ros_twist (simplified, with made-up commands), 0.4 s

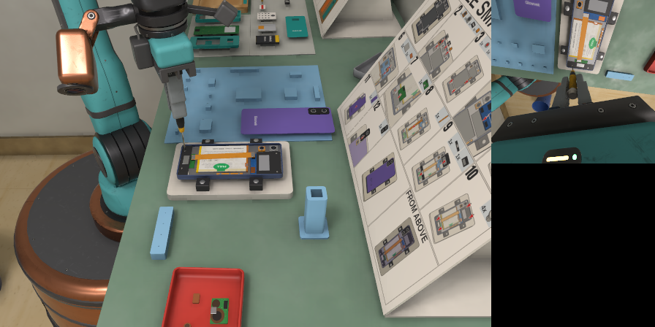R 360 -211 977, 1 0 -100, 68 -73 1, 15. Camera 679 -702 1364, -30 69 -66, 93 37 -3

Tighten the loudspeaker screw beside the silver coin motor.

twist: {linear: {x: -0.002, y: 0.004, z: 0.000}, angular: {x: 0.00, y: 0.00, z: -1.92}}
gripper: {position: 0.000}
